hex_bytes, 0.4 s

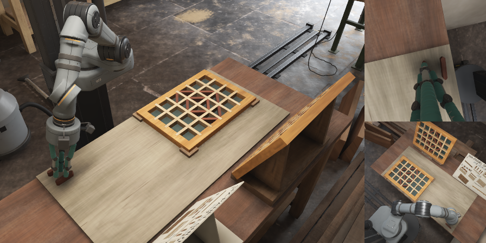R -402 902 698, -21 95 -23, -95 -15 26, 21. Base. Camera 963, 0 69 72, 100 -1 0

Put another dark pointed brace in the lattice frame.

7D07E68C67F87FB81CD5E800800800
